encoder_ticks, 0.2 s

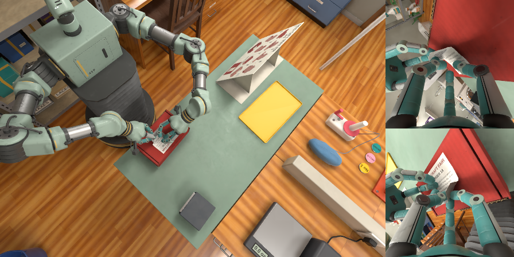R joints 125 33 -125 119 -106 41 56, 513 -60 962, 39 41 -82, -81 -28 -52, 0, tips 0 -8 146, 8 5 145, -6 4 144. L joints 90 23 -85 73 -74 81 95, 553 -26 963, -19 -72 -67, 17 64 -75, 15, tips 0 16 147, 13 -8 146, -13 -8 147. Torso joints 271. Base. Camera 751 -182 1919, -13 28 -95, 73 68 10
3475,2419,621,3405,842,2518,2687,0,0,-8,146,8,5,145,-6,4,144,3073,2314,1083,2873,1211,2970,3128,15,0,16,147,13,-8,146,-13,-8,147,271,0,0,2048

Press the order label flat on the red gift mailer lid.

3475,2419,622,3405,842,2518,2687,0,0,-4,144,5,3,143,-2,2,142,3062,2325,1083,2893,1209,2957,3135,16,0,16,147,14,-8,147,-13,-7,147,271,0,0,2048
